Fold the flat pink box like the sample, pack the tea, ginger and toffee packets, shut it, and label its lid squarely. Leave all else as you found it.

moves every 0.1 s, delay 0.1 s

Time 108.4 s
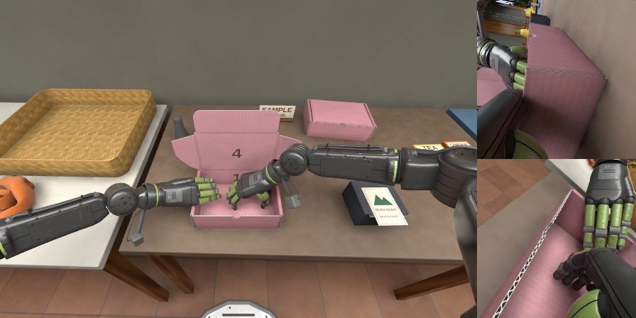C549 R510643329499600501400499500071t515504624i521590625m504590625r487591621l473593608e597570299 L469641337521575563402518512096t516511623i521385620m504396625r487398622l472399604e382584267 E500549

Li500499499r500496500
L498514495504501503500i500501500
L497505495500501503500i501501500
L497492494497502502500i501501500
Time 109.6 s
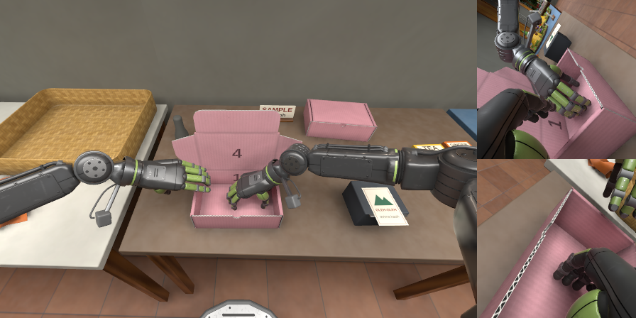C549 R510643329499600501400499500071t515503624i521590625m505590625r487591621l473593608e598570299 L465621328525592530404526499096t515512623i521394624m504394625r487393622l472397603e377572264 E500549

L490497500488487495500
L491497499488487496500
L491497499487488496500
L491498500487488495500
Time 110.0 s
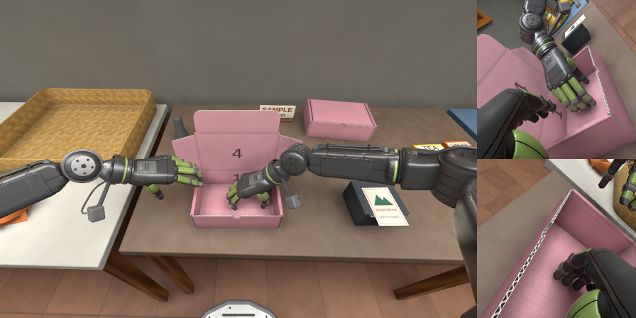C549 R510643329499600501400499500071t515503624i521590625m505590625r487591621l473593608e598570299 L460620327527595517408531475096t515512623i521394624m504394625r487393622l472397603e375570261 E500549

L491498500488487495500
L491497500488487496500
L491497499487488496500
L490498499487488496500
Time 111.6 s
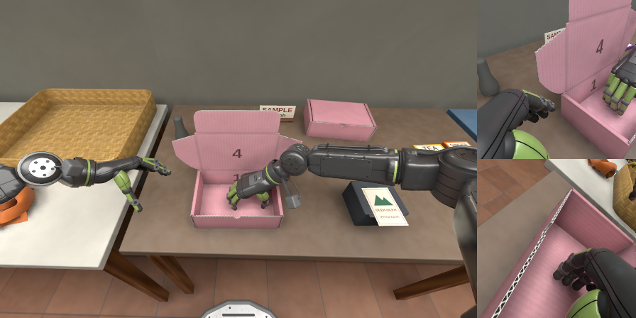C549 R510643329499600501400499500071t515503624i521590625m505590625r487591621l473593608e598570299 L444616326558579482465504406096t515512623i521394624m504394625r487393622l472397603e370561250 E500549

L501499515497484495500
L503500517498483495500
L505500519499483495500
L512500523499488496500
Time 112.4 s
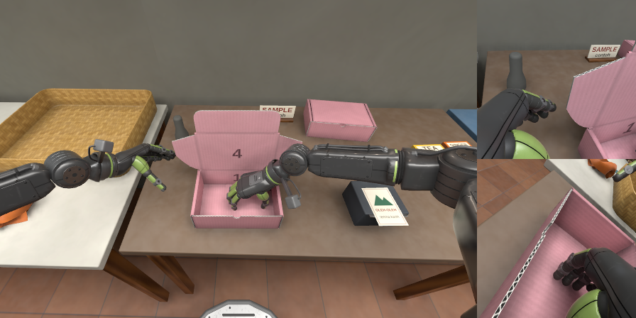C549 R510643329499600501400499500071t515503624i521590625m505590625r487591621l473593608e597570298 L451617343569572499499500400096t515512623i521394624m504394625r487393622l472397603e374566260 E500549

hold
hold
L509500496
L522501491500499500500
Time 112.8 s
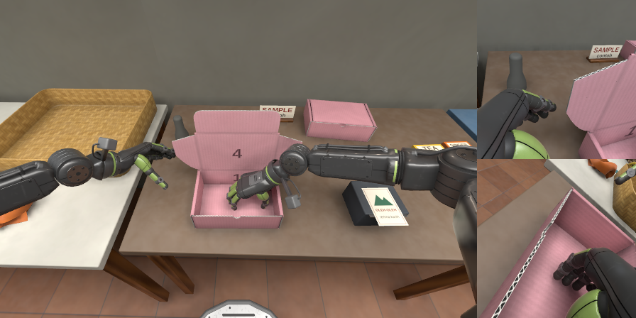C549 R510643329499600501400499500071t515503624i521590625m505590625r487591621l473593608e598570299 L452617343569572499499500400096t515512623i521394624m504394625r487393622l472397603e374566260 E500549

R504509498 L523501483
L514500475500499499500
L508500472
L507501473
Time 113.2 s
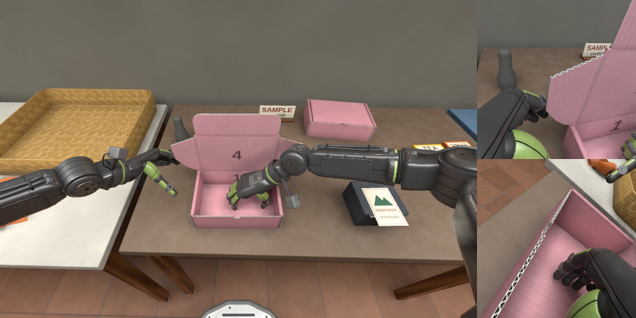C549 R510643329499600501400499500071t515503624i521590625m505590624r487591621l473593608e598570298 L458618335570572501501500400096t515512623i521393624m504394625r487393622l472397603e373568257 E500549

L510502477i500502501
L514503479
L518502483e502506501
L522501489500499500500i501506502e504509507
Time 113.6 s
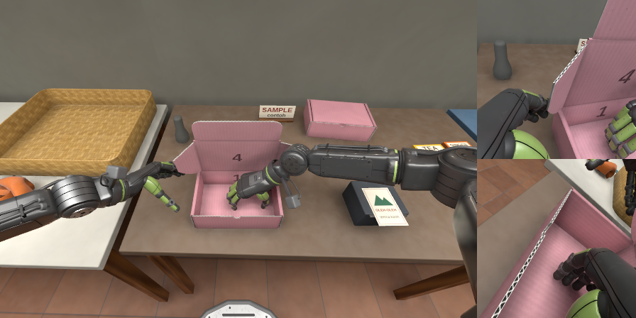C549 R510643329499600501400499500071t515503624i521590625m505590625r487591621l473593608e598570299 L463619326569572501501500400096t515512623i521390623m504394625r487393622l472397603e373569254 E500549

L526499495500497500500i501507503
L529497500499494500500
L528495506499492500500i501506502
L526495512500491500500i502506502
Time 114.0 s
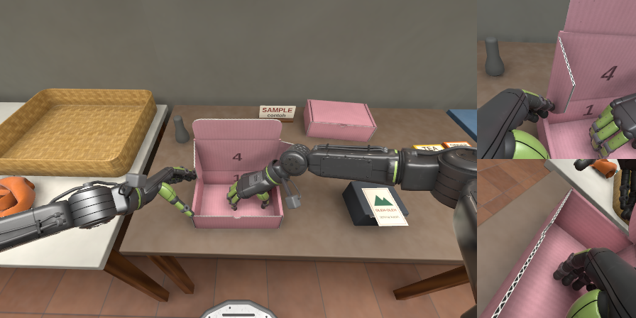C549 R511643329499600501400499500071t515503624i521590625m505590625r487591621l473593608e598570299 L473619325569572506509500400096t515512623i520394624m504394625r487393622l472397603e378578261 E500549

L523496517500491500500
L520498520500492500500
L515499520501493500500i502500500
L510500519500494501500i502498500
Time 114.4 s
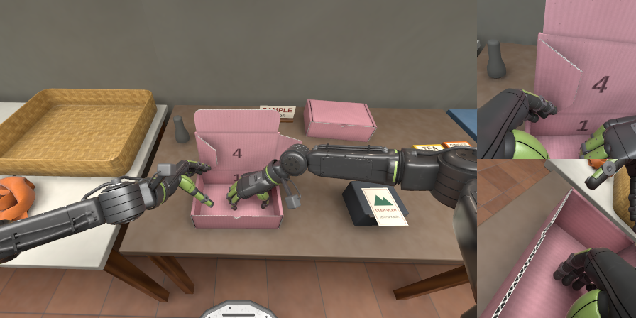C549 R510643329499600501400499501071t515503624i521590625m505590625r487591621l473593608e597570299 L481618332568572515522500402096t515512623i521400626m504394625r487393622l472397603e386588269 E500549

L505500514i502496499
L502500507500499500500i501495498
Li500495498
Li500494498m500498500
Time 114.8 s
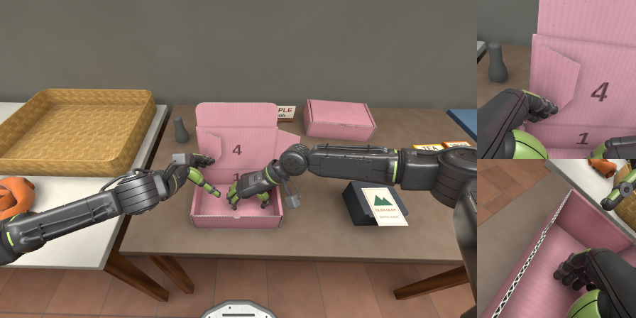C549 R510643329499600501400499501071t515503624i521590625m505590625r487591621l473593608e597570299 L483618337567572518527500404096t515512623i522398625m504395625r487393622l472397603e389589272 E500549

Li500494498
Li499496498
hold
Li499498499
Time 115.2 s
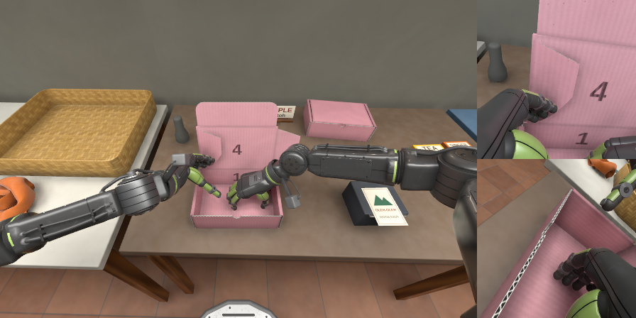C549 R510643329499600501400499501071t515503624i521590625m505590625r487591621l473593608e597570299 L483618337567572518526500404096t515512623i522397624m504394626r487393622l472397603e389589272 E500549

Li499502501m501499499
Rt500499501i500502501m499502501r500502500l500502499 L497499493500502500500i499504502
Rt500492501i500508501m499508501r500508501l500506497 L493498483500505500500i499505502
R503509498t500486500i500511500m500513501r500514500l500508496 L485500477500508500500i500503501m500498500
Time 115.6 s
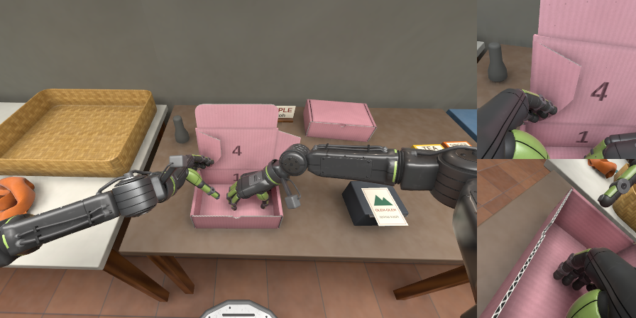C549 R510643329500600501400500500073t515504625i521592626m504591625r487594622l473593608e597570299 L481617333568572516523500403096t515512623i520401626m504393625r487393622l472397603e386587269 E500549

Rt500484498i500511499m500514500r500510500 L477502477500512500500m500500501
Rt500485496i500508498m500514500r500508499l499507497 L469502484499514501500
R503508497t500491497m499514500l499506497 L464501495499514501500i500496499
R501494494501500498500m499514500l499507497 L469498495500514502500i500493499
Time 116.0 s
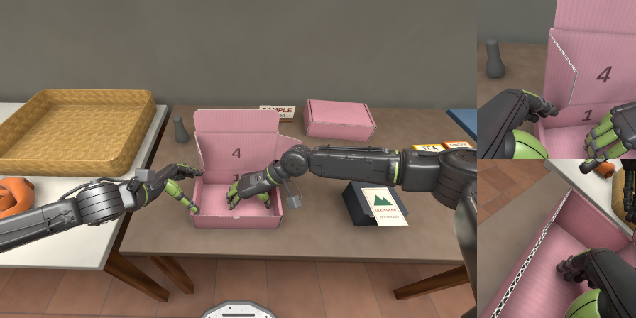C549 R511643329498600501400498501096t515485622i521605625m504602625r487607621l473601604e598571298 L466618326569573501502500400096t515512623i521400626m504393626r487393622l472397603e374573257 E500549

R499471490504499498500m499515500 L481496484501516504500
R499450490507499498500t500502501m500504501 L491495474502517506500i500497499
R500444488508500499500t500504502m500497501e512463498 L495494471502517508500
R504453489505502500500m500494501 L499495475503516508500
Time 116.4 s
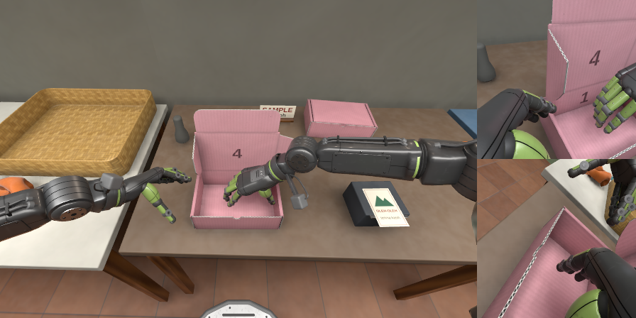C549 R511627325500599510400500500096t515486622i521605625m504611625r487607621l472604602e603559296 L462617316561578488480501402096t515512623i521397625m504393626r487393622l472397603e371563251 E500549

R510466493500506502500 L503497481505516508500
R515481498496510504500 L506499488506515508500
R520492500493513505500 L509499494508515507500
R522497501491514506500 L511499497509514507500
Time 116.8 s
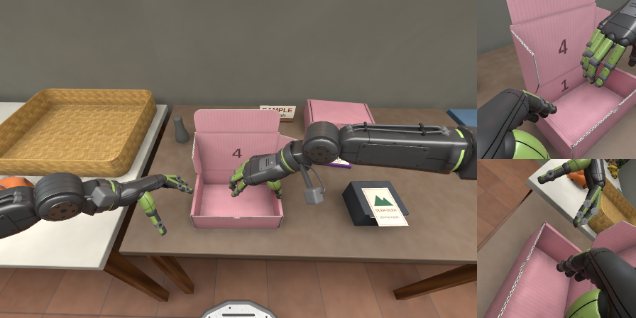C549 R516617323496600506401495514096t515488623i521605625m504607626r487607621l472604602e611555291 L464616311549586483458506409096t515512623i521397625m504393626r487393622l472397603e371562252 E500549

R523498500491515507500 L511499498510514507500
R523499500491515506500 L512499498510514507500
R522499500491515506500 L512499499510514507500e505502516
R522499501491515506500 L512499499510514507500
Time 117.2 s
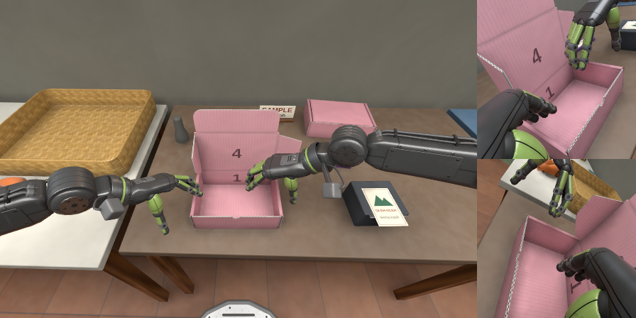C549 R525617323486599495408489537096t515488623i521605625m504607626r487607621l472604602e619557281 L468617311536592487439513422096t515512623i521397625m504393626r487393622l472397603e373564258 E500549

R523499500490515506500 L511499499510513507500
R523499500490515506500 L511500498510513507500
R523499500491515506500 L511499498510514507500
R522499500491515506500 L511499498510514507500
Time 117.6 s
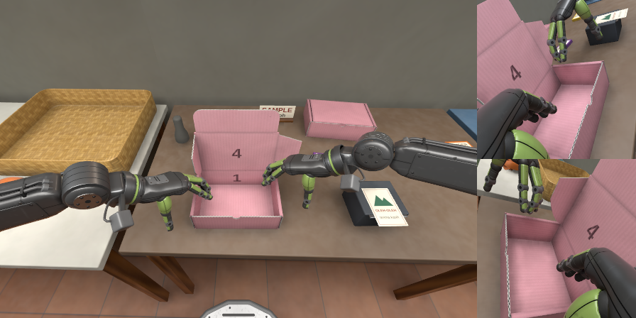C549 R535616323474595485420488559096t515488623i521605625m504607626r487607621l472604602e625558272 L472617311524597495422516439096t515512623i521397625m504393626r487393622l472397603e375565264 E500549

R522499500491515506500 L511500498510514507500
R523500500491515506500 L511500498510513507500
R523499500491515506500 L511499498510513507500
R522499500491515506500 L511500497510514507500
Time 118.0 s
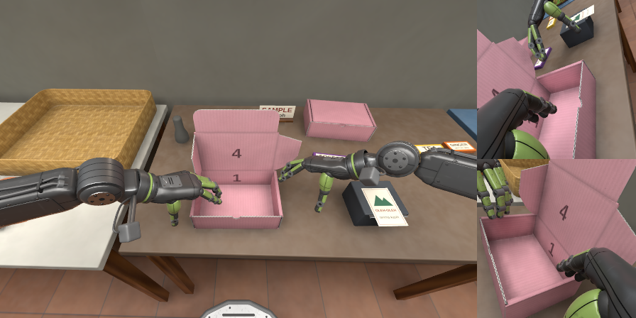C549 R544616323461590479437490577096t515488623i521605625m504607626r487607621l472604602e630558262 L477617311513599506410514458096t515512623i521397625m504393626r487393622l472397603e379567271 E500549

R522499499491515506500 L510500497510514507500
R521499500491515506500 L510500498509514507500
R519500501492515506500 L510500498510514507500
R516500504493515506500 L510500498510513506500
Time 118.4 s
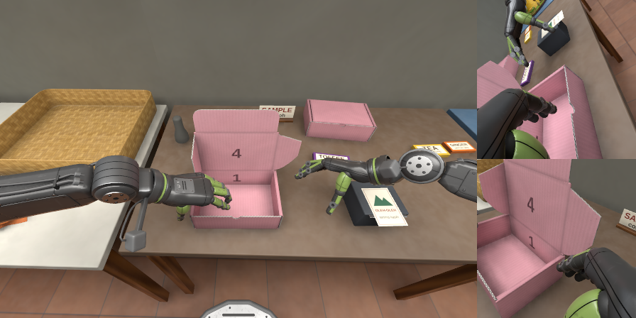C549 R553616324447582479457496590096t515488623i521605625m504607626r487607621l472604602e633558254 L481618311504598519402508481096t515512623i521397625m504393626r487393622l472397603e383567278 E500549

R512499507494516506500 L510500498509513506500e511497516
R507499511496517505500e501496498 L511503505508511506500
R502500515497517505500 L512507516505508504500
R499500518498517505500 L514512527502505502500
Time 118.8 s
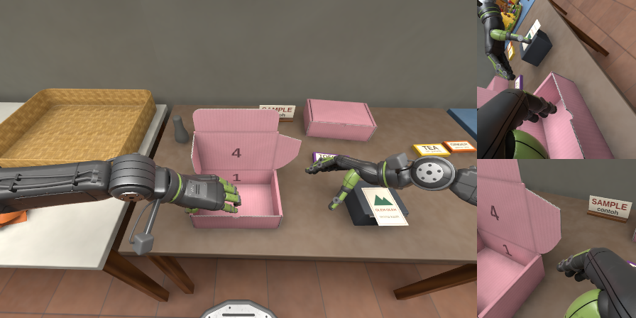C549 R557615329436576488481500598096t515488623i521605625m504607626r487607621l472604602e633556252 L486619314500596529400501498096t515512623i521397625m504393626r487393622l472397603e389567286 E500549

R497501517499517505500 L515516536499502501500
R497499513500513504500 L512514532
R497498506500506502500 L506506516
hold
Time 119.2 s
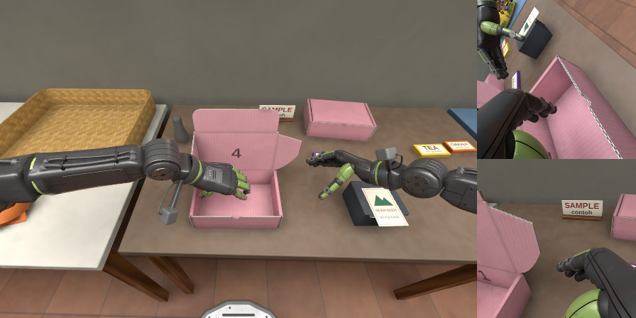C549 R556616335430572499499500600096t515488623i521605625m504607626r487607621l472604602e632556254 L491624326500596527400500499096t515512623i521397625m504393626r487393622l472397603e396569291 E500549

hold
hold
hold
hold
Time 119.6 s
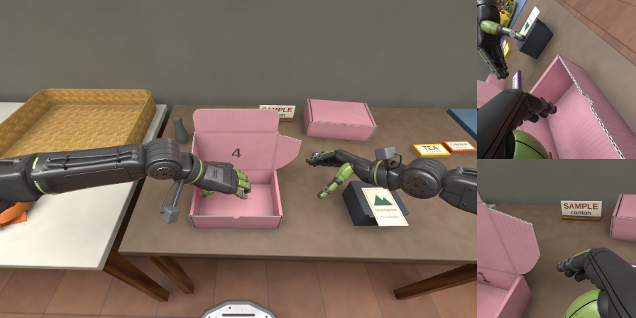C549 R556616336431572499499500600096t515488623i521605625m504607626r487607621l472604602e633556254 L491624326500596528400500499096t515512623i521397625m504393626r487393622l472397603e396569292 E500549

L498499499
L498499499
hold
hold
hold
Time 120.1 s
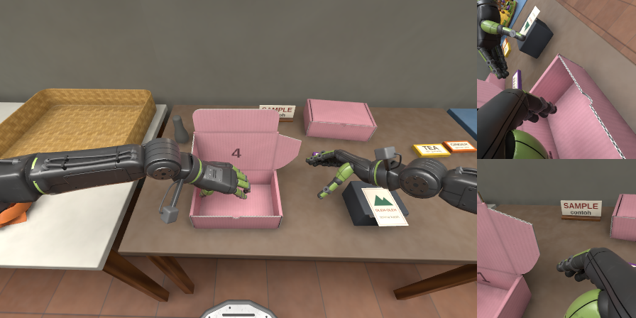C549 R556616335431572499499500600096t515488623i521605625m504607626r487607621l472604602e633556254 L491624326500596528400500499096t515512623i521397625m504393626r487393622l472397603e396569292 E500549

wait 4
R495500503500501500500 L499518499
R491500507 L499536499499501500500
R489500509 L499541499
R490501510 L499536499
